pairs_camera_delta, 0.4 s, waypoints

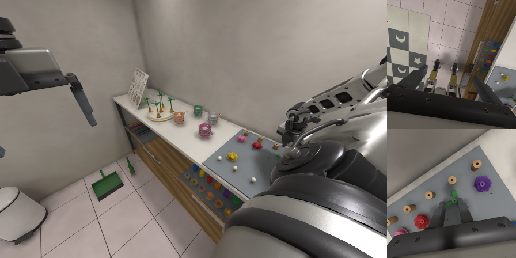R 444 85 600, 31 69 66, 43 52 -74, 30. L -247 5 222, 0 82 57, 71 -41 58, 110. Base. Head -45 35. Camera 501, 0 -82 -57

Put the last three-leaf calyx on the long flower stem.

R: position x=+8 y=+25 z=+16 rotation rx=+0.0 ry=+1.1 rz=+0.7 | L: position x=+0 y=+0 z=+0
